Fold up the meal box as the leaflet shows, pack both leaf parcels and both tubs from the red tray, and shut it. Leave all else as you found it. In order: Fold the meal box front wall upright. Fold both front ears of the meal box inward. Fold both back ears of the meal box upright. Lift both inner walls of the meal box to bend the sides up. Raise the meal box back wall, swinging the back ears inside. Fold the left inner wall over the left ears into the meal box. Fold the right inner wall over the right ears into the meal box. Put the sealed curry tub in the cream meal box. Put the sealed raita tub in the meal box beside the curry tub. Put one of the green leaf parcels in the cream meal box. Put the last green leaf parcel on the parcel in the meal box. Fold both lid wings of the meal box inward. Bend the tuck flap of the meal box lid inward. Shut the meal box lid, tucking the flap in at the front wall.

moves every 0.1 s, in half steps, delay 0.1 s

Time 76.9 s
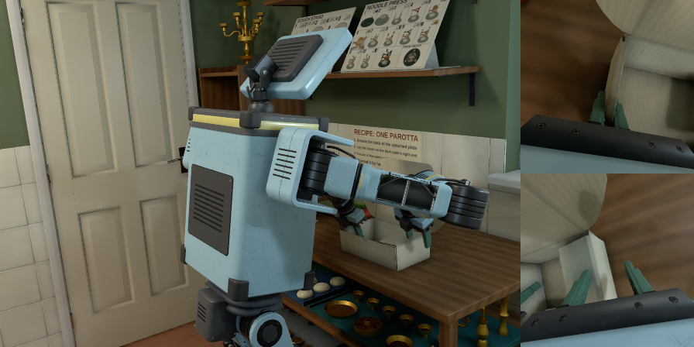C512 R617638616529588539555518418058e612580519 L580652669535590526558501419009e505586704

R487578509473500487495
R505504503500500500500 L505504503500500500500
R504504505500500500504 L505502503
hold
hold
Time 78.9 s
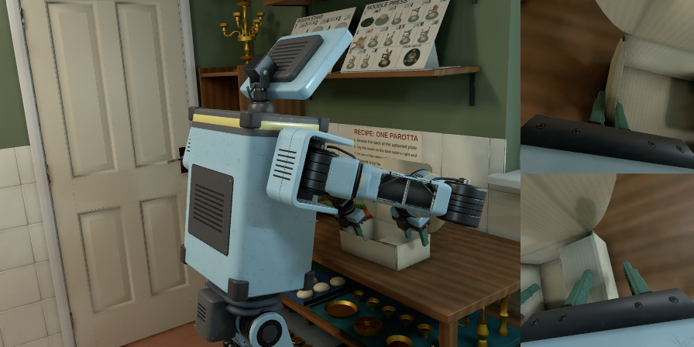C512 R617638618532587537555515418055e613580522 L580652669536590526558500419009e505586705

L494538501
L494540501
L496538502
L496536502
hold
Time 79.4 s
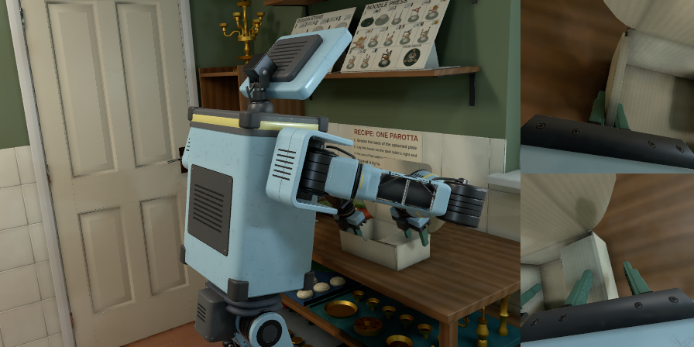C512 R617638618532587537555515418055e613580522 L580654669535590525558500419010e504587704

hold
L498532503501502498515
hold
L498532503503502499500
hold
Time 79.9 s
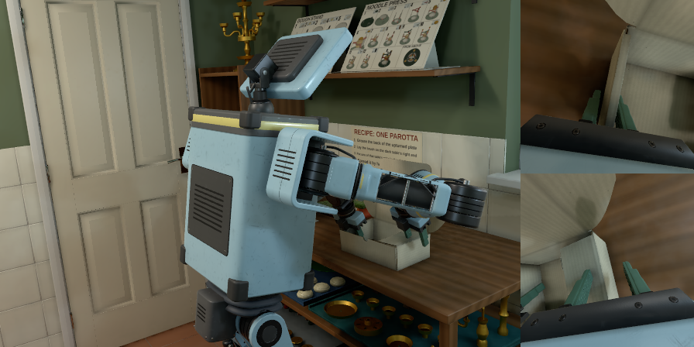C512 R617638618532587537555515418055e613580522 L580655669534591523558499418025e504588704

L498526506
L500514504
L500502504
L501500503
L501500503
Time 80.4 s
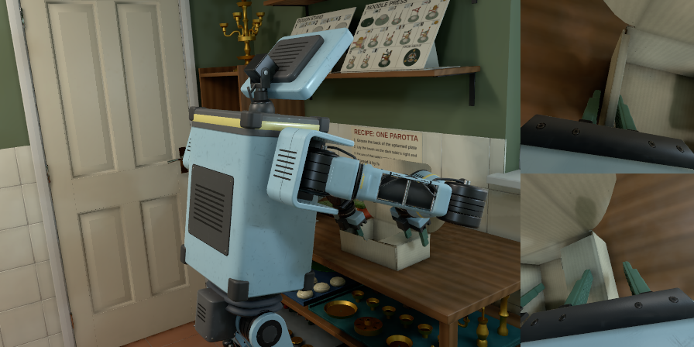C512 R617638618532587537555515418055e613580522 L580654669534591524558500418025e504588705

Le498494499
hold
hold
hold
hold
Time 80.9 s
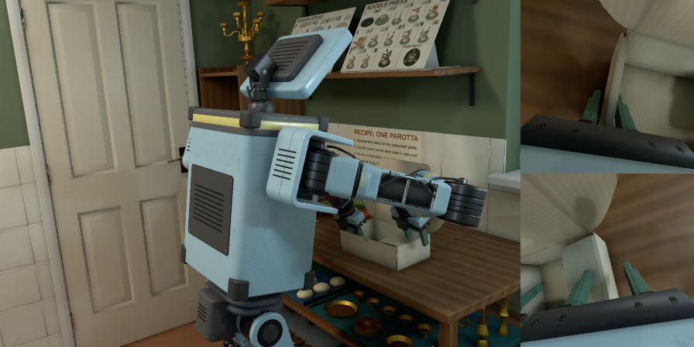C512 R617638618532587537555515418056e613580522 L580654669535590525558500418025e504587704

hold
R496520507500496507505 L499506502500500500484
R491534514500494512500 L499508502
R491538514494496506500
R494532510489498495500
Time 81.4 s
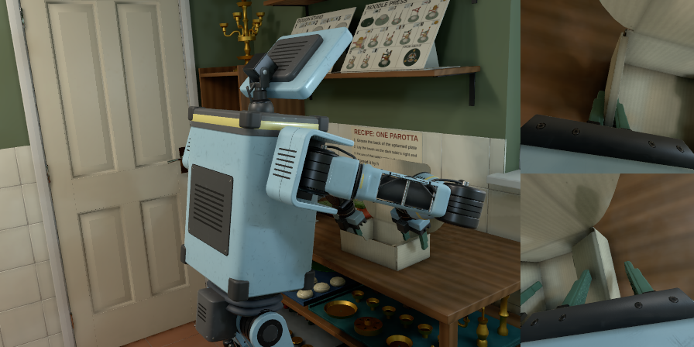C512 R615643620527589537557517419061e612582524 L580654669535590525558500418010e504587704

R498528503485500490500
R502530497485500490494
R503530495483500489500 L500508500502502501497
R503532495483500489492
R502532497
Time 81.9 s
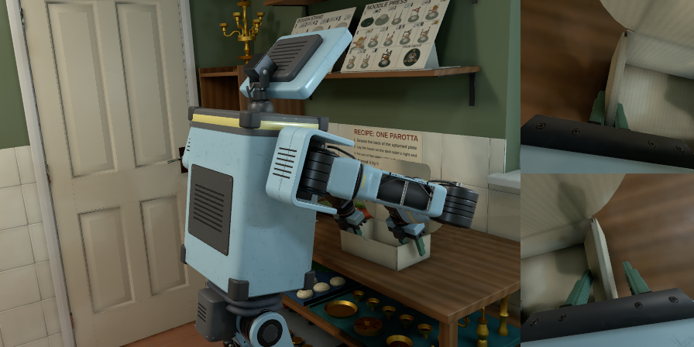C512 R615650620535590526558501419053e611584532 L580654669535590525558500418009e504587704

R502530497495500497461e496506510 L497506501500500500500
R501518498498500499500e500502504
R506508494498500499469 L499508502
hold
R509508494
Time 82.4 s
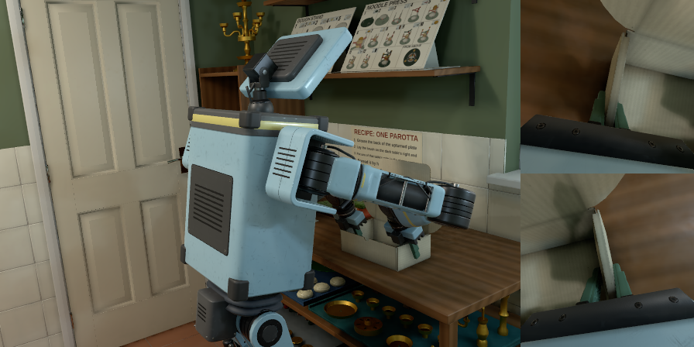C512 R615652620535590526558501419011e611585532 L580654669535590525558500418009e505587704

hold
hold
hold
R502508501
R503518499 L499506502
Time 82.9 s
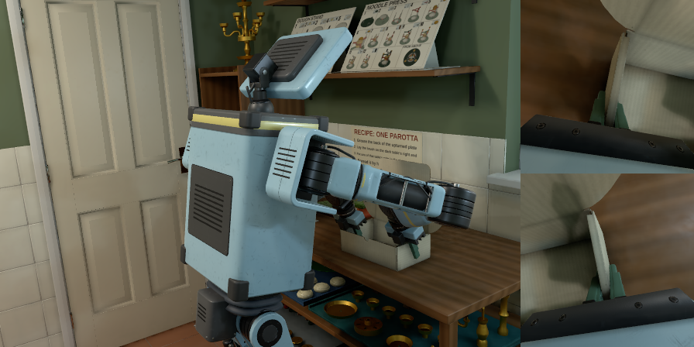C512 R615652620536590525558499419009e611585533 L580654669535590525558500418009e504587704

R504530498 L497506501
R502538497497500501497 L497514501
R502540497 L497524501
R502540497499500502507 L497530501
R502544497 L497534501
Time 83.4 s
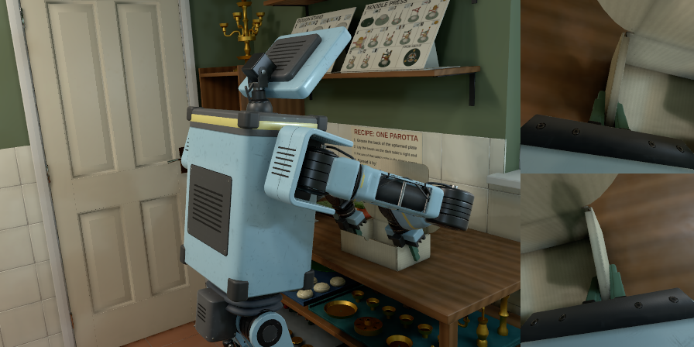C512 R615655620536590525559499419010e610586533 L580654669535590525558500419009e505587704

hold
R504536498499500497500
hold
R506532499500500496515 L497534501500502500515
hold
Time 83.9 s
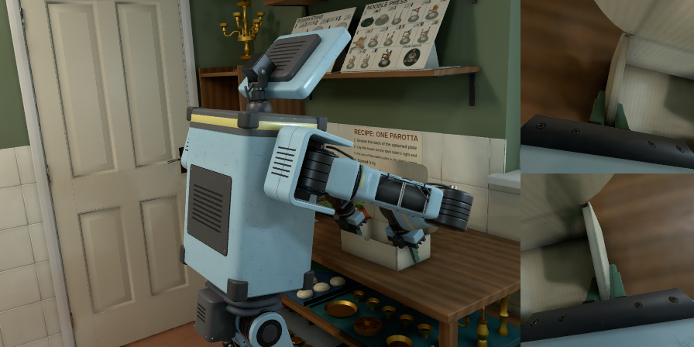C512 R615656620533591523559499419024e611587534 L580654669535591524558500419016e505587704

L498530503503500499500
R507530500
R507528500
R506518502 L500514504
R506504502 L501502503
R506492502 L502488504
